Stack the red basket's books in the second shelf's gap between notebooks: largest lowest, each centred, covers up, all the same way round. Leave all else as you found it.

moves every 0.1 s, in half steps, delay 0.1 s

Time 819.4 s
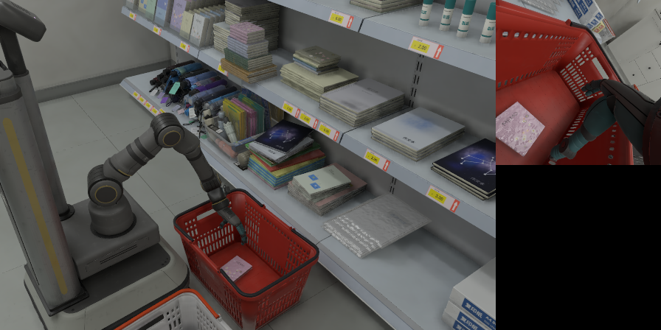C534 R487798563495600494574500432081t512480598i518599598m503599600e442678555

R499658531e541640551
R499644528499500497500e527634544
R500620522
R500594519
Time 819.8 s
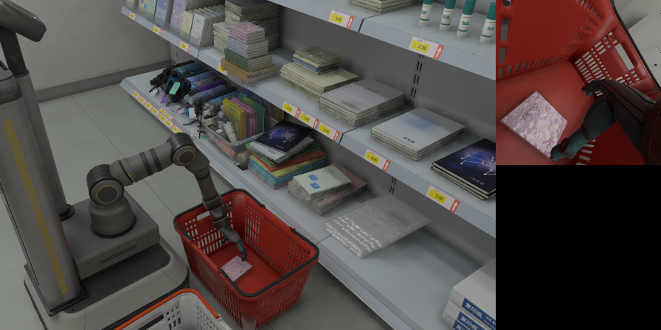C534 R486818567496600494573499432081t512480598i518599598m503599600e448699562

R501560513
R500532507
hold
hold
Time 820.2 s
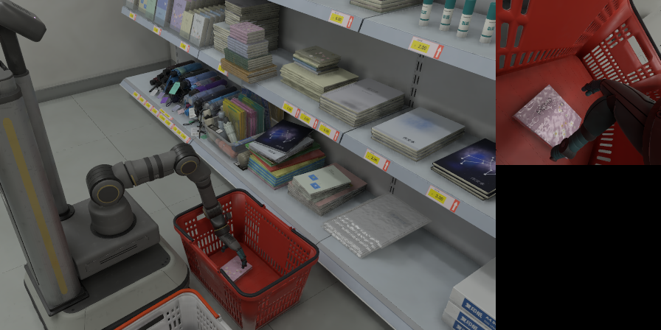C534 R486826568496600494573499432081t512480598i518599598m503599600e448706564

hold
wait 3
R500496500
hold
hold
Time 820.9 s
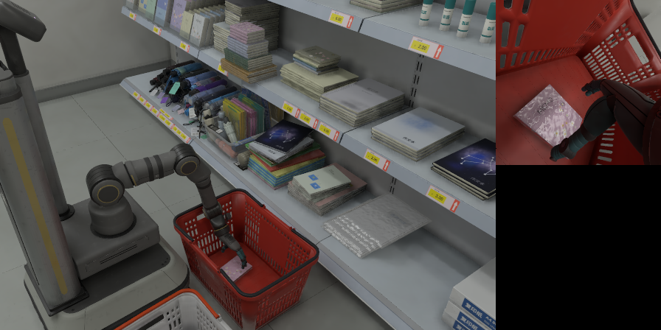C534 R486825568496600494573499432081t512480598i518599598m503599600e448706564

hold
hold
R500520500t500502501
R500538500t500504502i500497501m500498500
R500554500t500501500i500498501m500498501
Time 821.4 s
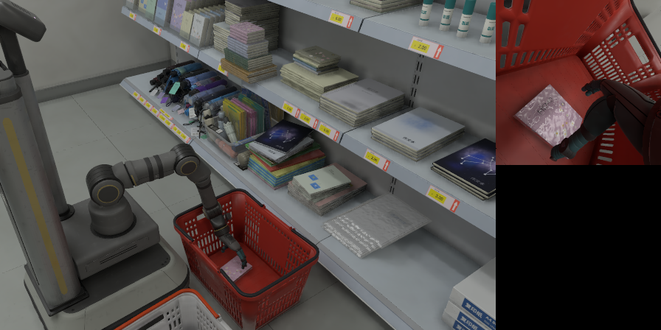C534 R486829568496600494573499432081t512482599i518597599m503598600e448708565

R501556498t500501501m500500501
R501550498t500507503i500496502m500498501
R501540498t501515505i500491503m500495501
R500532500t500499499i500501499m500499500
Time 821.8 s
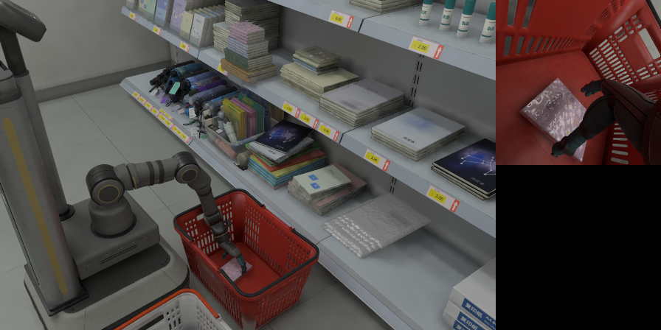C534 R487837568496600494573499432081t513491602i518591601m503595601e447717565

R500528500t500501500i500499500m500499501
Rt500492497i500505499m500502500
R500510500t500500501i500501500m500501500
Rt500495499i500502500m500501500
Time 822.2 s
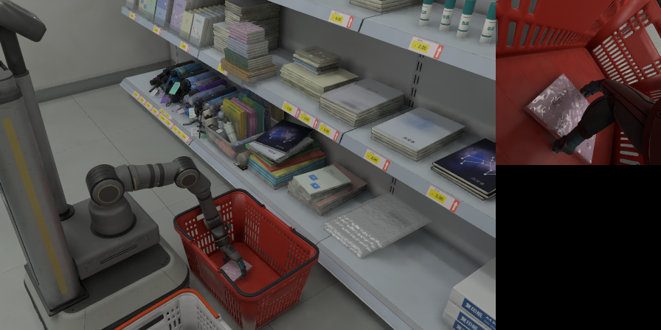C534 R487839568496600494573499432081t513486600i518595600m503596601e447720565

Rt500500501i500499501m500498502
Rt500506503i500494504m500493504
Rt500512504i500488505m500488504
Rt500513503i500486504m500488502
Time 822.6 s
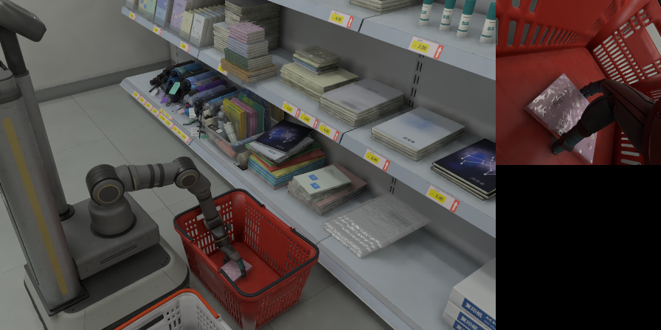C534 R487840568496600494573499432081t512490603i518590604m503590605e447720565

Rt500504501i500493502m500489501
Rt500505502i500499501m500498501
Rt500514504i500496502m500498501
Rt500523504i500491502m500496501
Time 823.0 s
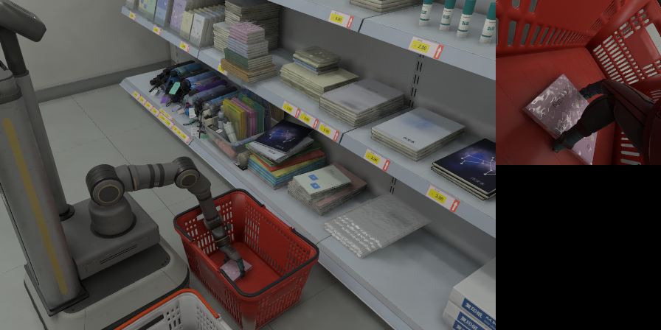C534 R487839568497600494573498432081t512489603i518589604m503587605e447720565

Rt500521503m500494500
R500502500t501522503i500487503m500491500
hold
Rt501520504
hold
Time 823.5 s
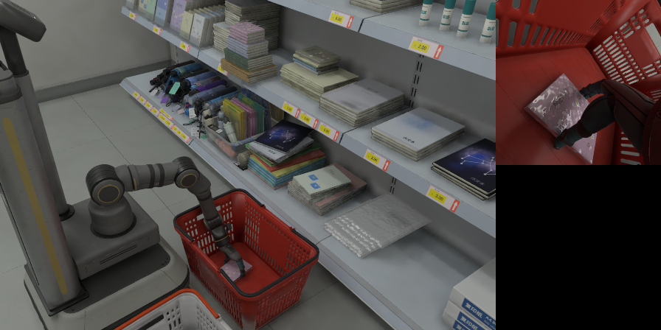C534 R487839568496600494573499432081t512491604i518588604m503588605e447720565

hold
hold
R500498500
R500494500
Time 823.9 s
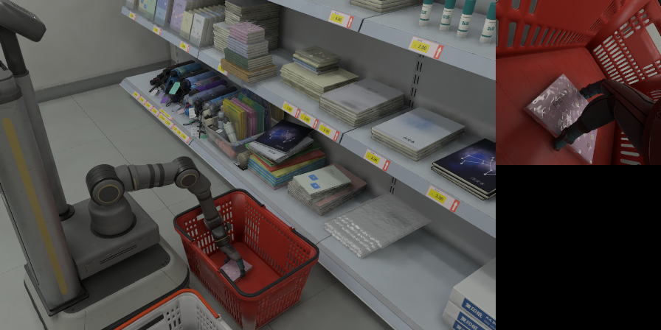C534 R487839568496600494573499432081t512490603i518588604m503587605e447720565

R500484500
R500472500
R500454500e508458495
R500440500t501521504i499488503m500491501
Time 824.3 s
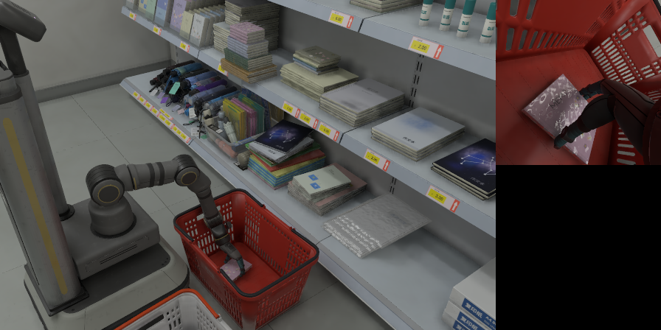C534 R487835568496600494573499432060t513506607i518578607m503580605e447716565

R498422499t500513500i499491501m500493500
R501402496
R500386488500504500500t499483497i501510498m500500499
R500410488t500484498i501508498m500502500
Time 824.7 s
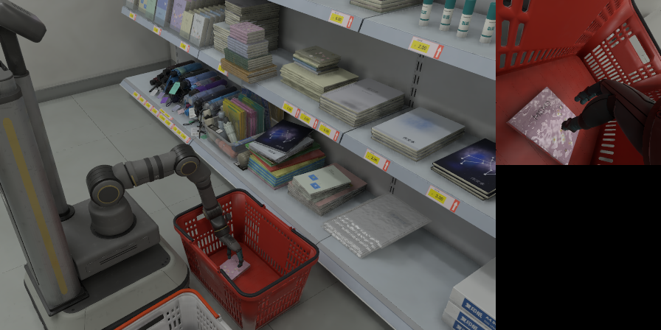C534 R487822568497600494573499432051t513512607i517575608m504575605e448703564

Rt500489498
R499478494499502502500
Rt500501499i500499499
R500498500t500499500i500501500m500499500
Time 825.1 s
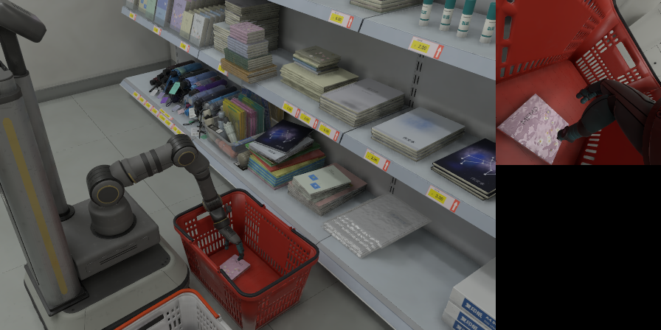C534 R487815567496600494572499431065t513501605i518579606m504577605e447696562

Rt500508501i500495501m500496500
Rt500501500i500498500m500500499
R500506500t500499500i500501500m500502500
R500524500t500486498i500513496m500513498
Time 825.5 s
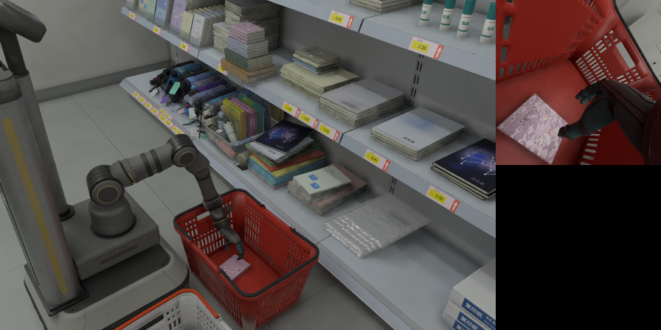C534 R487815567496600494572499431061t513503605i518577606m504576605e447696562

R501546503500498500500t499475492i500524490m500524492
R501570506502496501500t500471486i500524488m500525490
R501582506502494501500i500519489m500517492
R501582506m500511493
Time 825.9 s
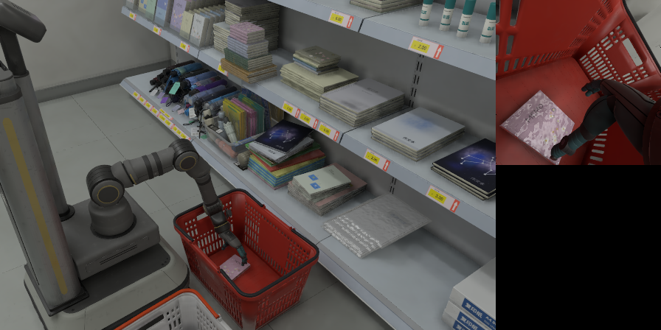C534 R487824567496600494573499432081t513474594i518604594m503603596e448705564

R501570506502496501500m500506496
R501546506
hold
hold
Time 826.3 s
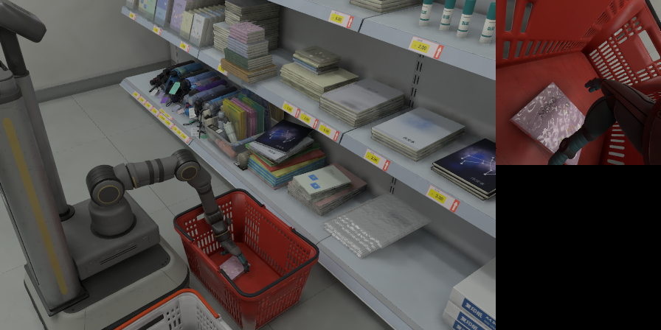C534 R487833568495600495574500433081t512471591i518608592m503608592e448713565

R500502500
hold
hold
R500516500
R499534502
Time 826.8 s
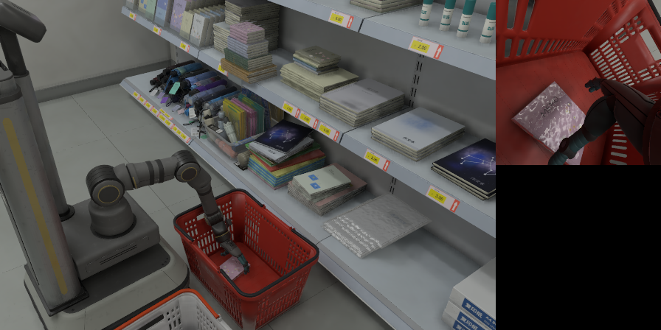C534 R487834568495600495574500433081t512471591i518608592m503608592e448714565

R500542500
R500538500
R503530495
R507522493
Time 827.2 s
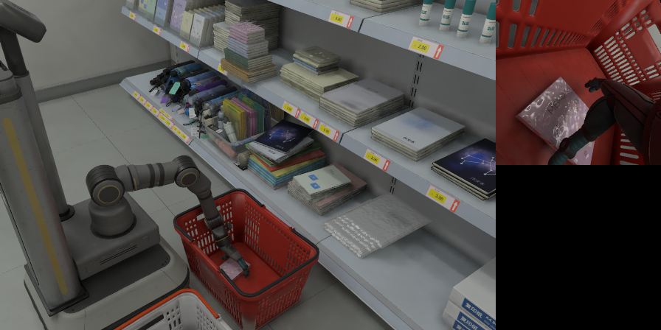C534 R487841568495600495574500433081t512471591i518608592m503608592e447720565

R513514487
R518506483
R522502481e508506481
R522500481
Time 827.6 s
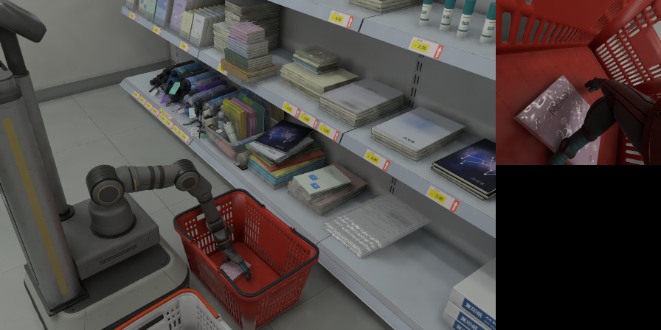C534 R490842566495600495574500433081t512471591i518608592m503608592e447722564

hold
R508500491
hold
hold
